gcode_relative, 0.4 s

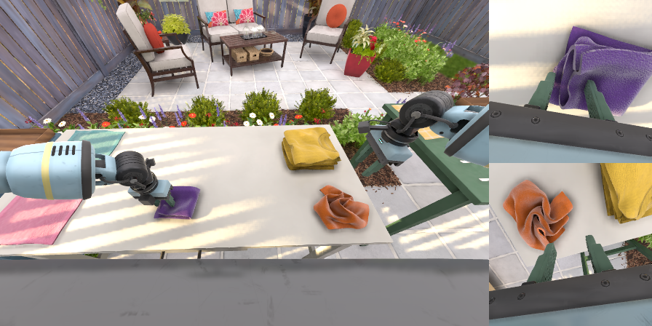R 485 -383 940, 1 9 -100, 100 -5 1, 46. L 421 287 806, 0 -4 -100, -5 -100 4, 46. Base. Head 0 52. Camera 161 0 1362, 62 0 -78, 0 -100 0

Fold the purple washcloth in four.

T2 G91 G1 X-1.0 Y-6.5 Z0.7 A0.0 B0.0 C0.0 S34.2
